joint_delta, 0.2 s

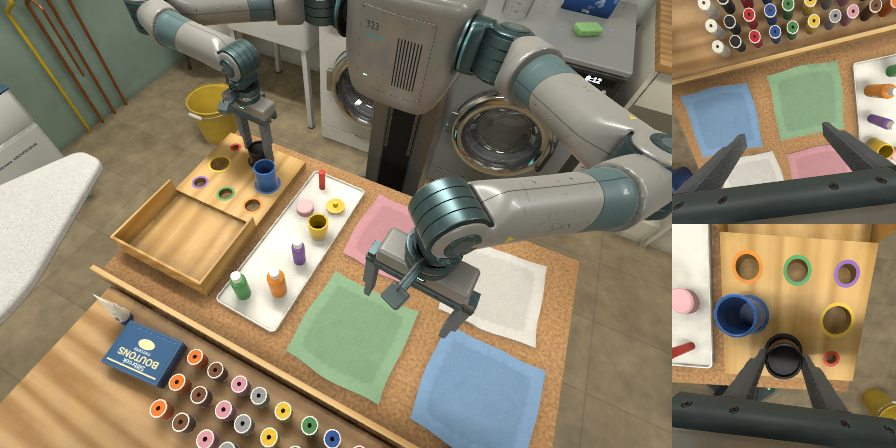R joints 88 55 -89 142 -91 91 -94, 398 -241 871, 0 0 -100, 0 -100 0, 59. L joints 103 44 -91 88 99 -98 44, 658 307 1004, 0 0 -100, 0 -100 0, 128. Torso joints 623. Base. Camera 921 319 1585, -49 -29 -82, -53 85 2

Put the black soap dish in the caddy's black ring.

R491501492501483494501496 L501500500500501499500500 T499 B500500500
